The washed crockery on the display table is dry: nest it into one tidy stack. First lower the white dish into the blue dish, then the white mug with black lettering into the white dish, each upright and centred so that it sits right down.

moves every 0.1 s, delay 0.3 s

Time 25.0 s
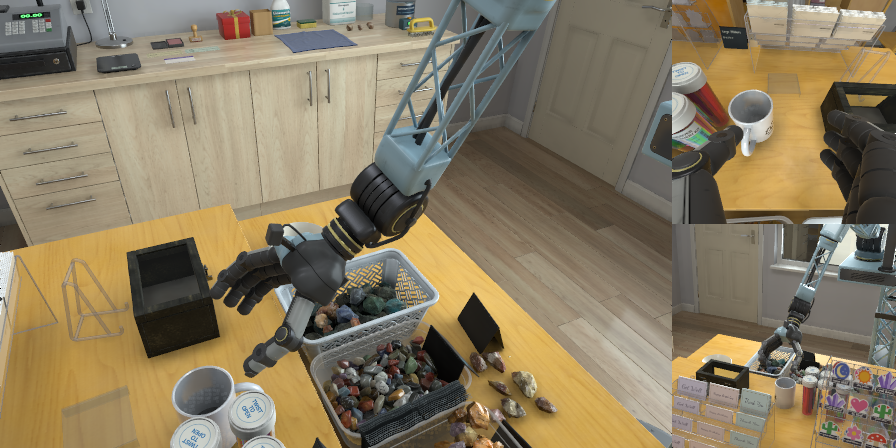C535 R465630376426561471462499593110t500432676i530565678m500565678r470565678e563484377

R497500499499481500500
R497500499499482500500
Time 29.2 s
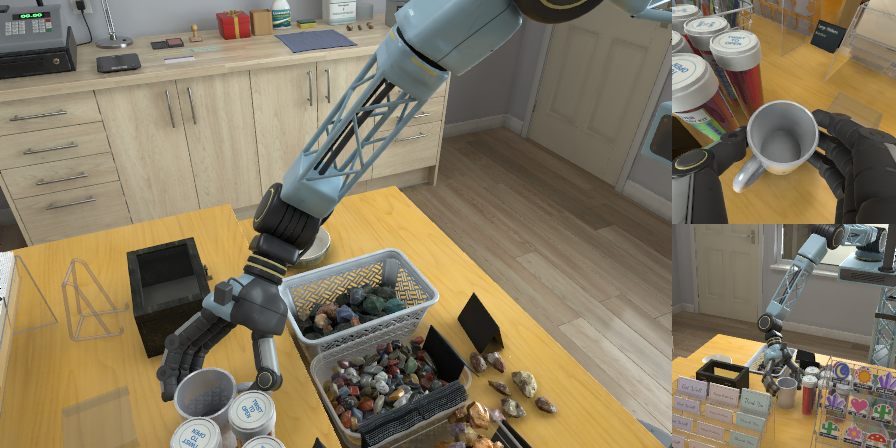C535 R454644355462562431412499547075t500448676i530543678m500547678r470542678e552512391

R502454503500502500500e511461496
R501450506500503500500e512459498
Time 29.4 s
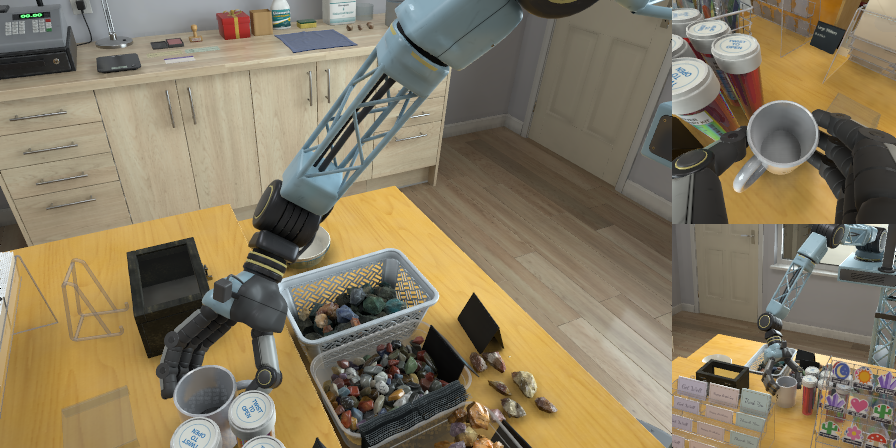C535 R454641355462561431412499547075t500448676i530543678m500547678r470542678e552511391

R502453511500504500500
R504457517500504500500
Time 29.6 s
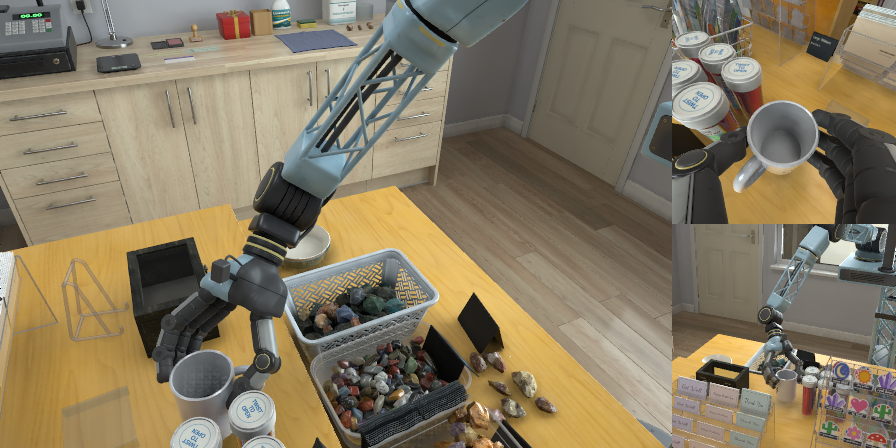C535 R454633356461561431413499549075t500448676i530543678m500547678r470542678e554505390

R505460524500504500500
R506466533500505500500e512470510
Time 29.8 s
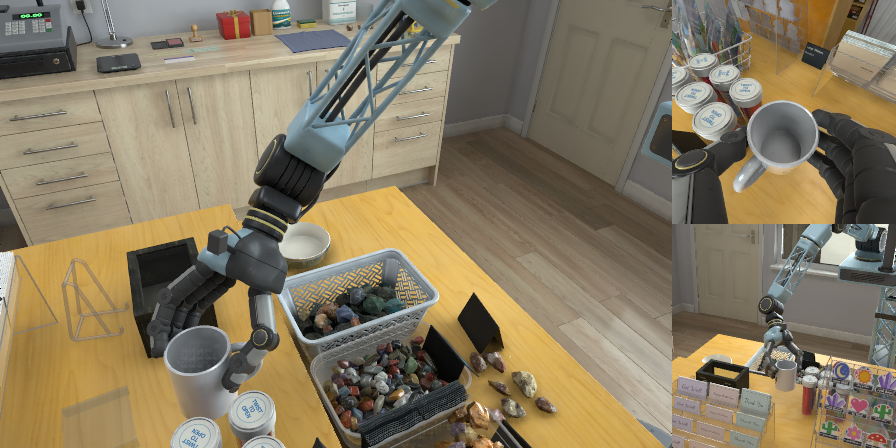C535 R454622358459561432414499551075t500448676i530543678m500547678r470542678e557496389

R507473540500507500500e511474512
R509483547500510499500e509478516
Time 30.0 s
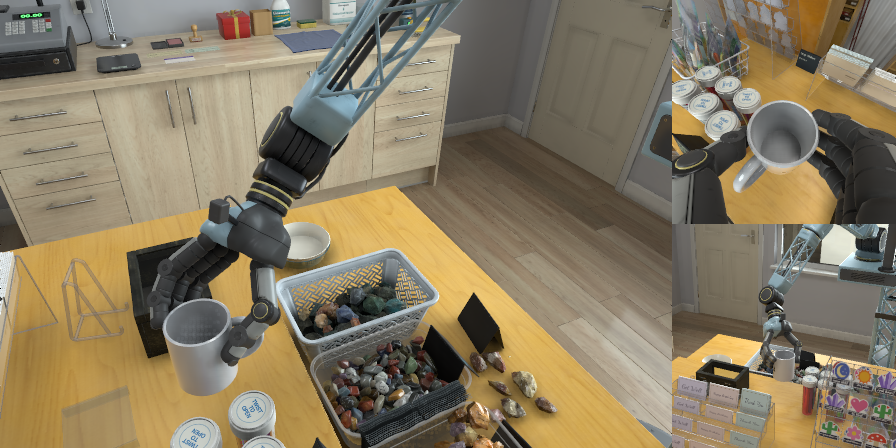C535 R455616360457561434415499553075t500448676i530543678m500547678r470542678e560487390

R510492552500513499500e507483518
R510501554500514500500e504489518
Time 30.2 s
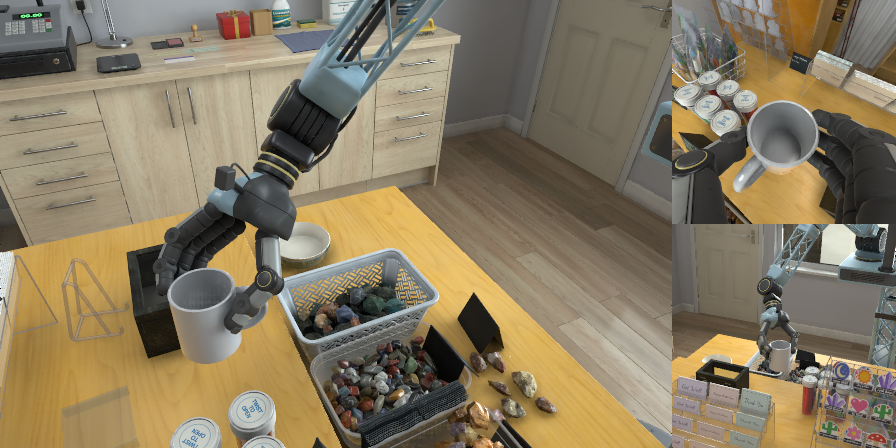C535 R457607369454561436418498558075t500448676i530543678m500547678r470542678e563480393

R510508554500514500500e501495517
R509512552500513500500e499500517
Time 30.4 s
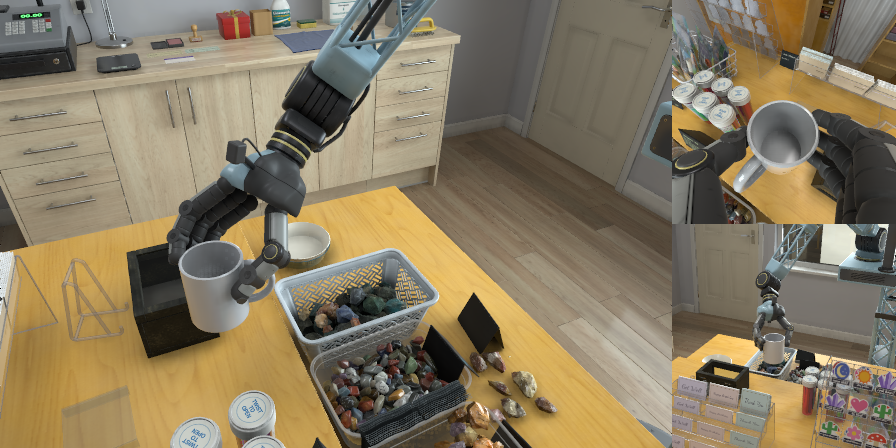C535 R459604380449561440424499564075t500448676i530543678m500547678r470542678e565475396

R509516552500513500500e497504517
R510519550500513500500e495508516
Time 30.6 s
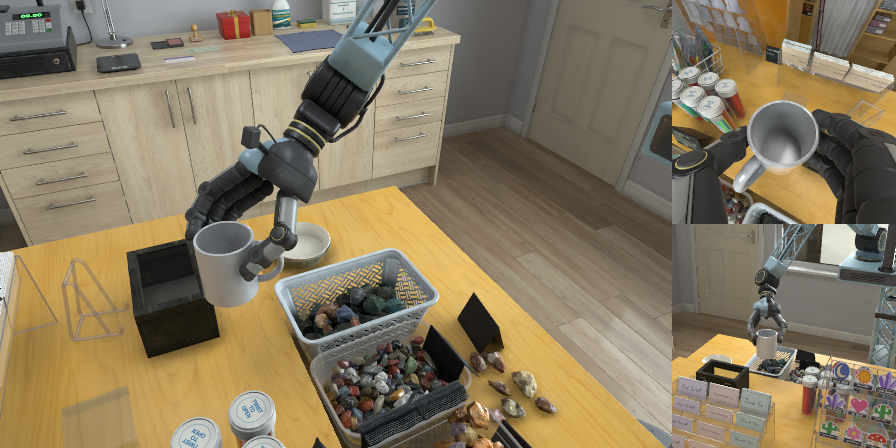C535 R461605391442561446431499572075t500448676i530543678m500547678r470542678e566472400

R510521549500512500500e494511516
R509522548500510500500e493514517
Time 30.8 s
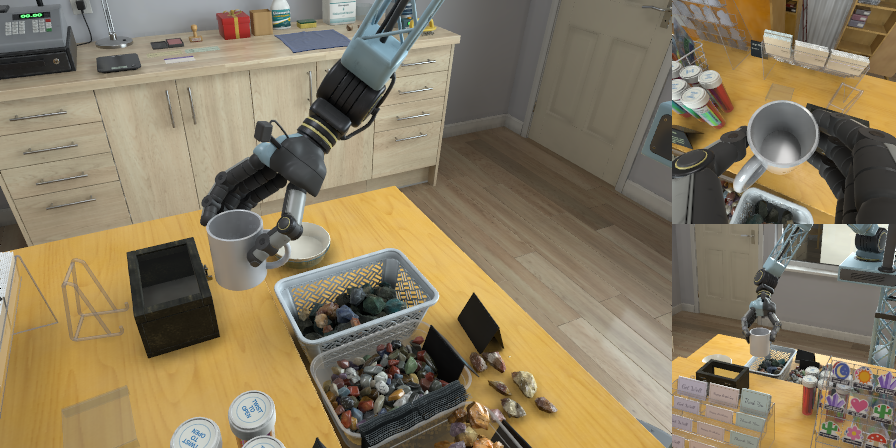C535 R463608403437561452438499579075t500448676i530543678m500547678r470542678e566472403

R509524550500509499500e492516519
R508524549500509499500
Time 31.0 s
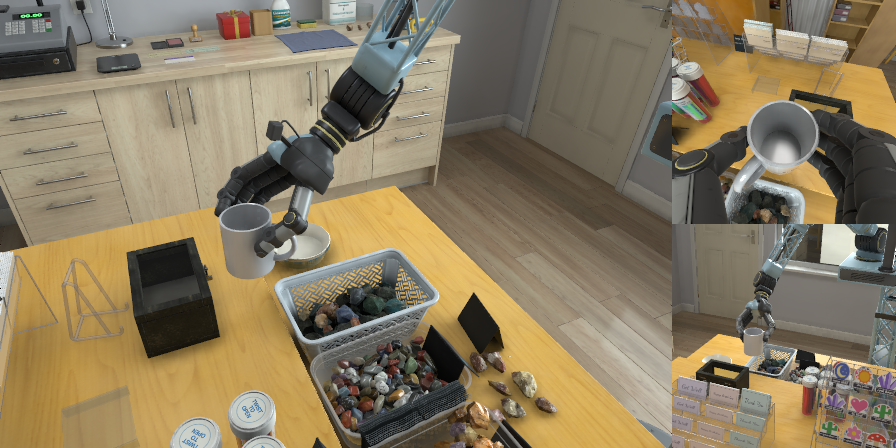C535 R465612414433561458446499584075t500448676i530543678m500547678r470542678e565474407

R509524549500508500500
R509524548500508500500
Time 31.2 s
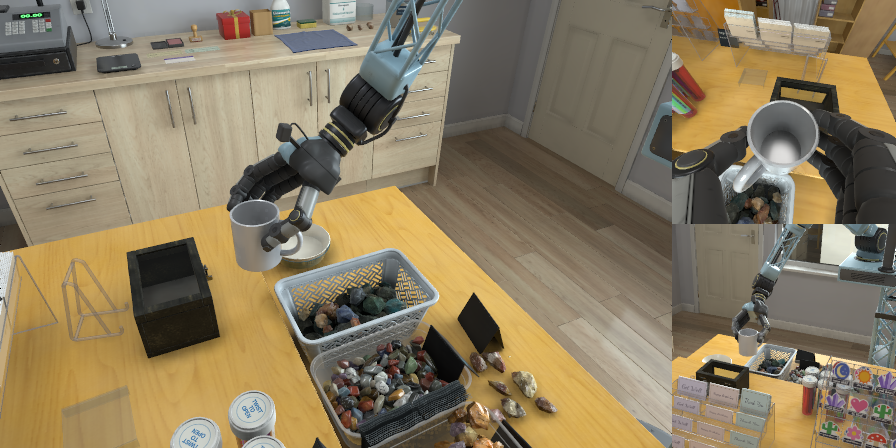C535 R467618424430561462452499588075t500448676i530543678m500547678r470542678e563477411

R509524548500509500500e493521520
R508524548500509500500e493523518
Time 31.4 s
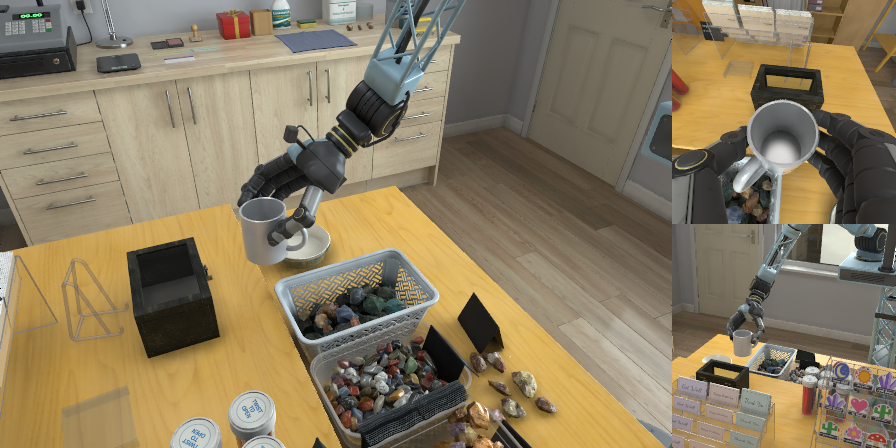C535 R468623435428561467458500591075t500448676i530543678m500547678r470542678e562481415

R509525548501509500500
R509525548501510500500
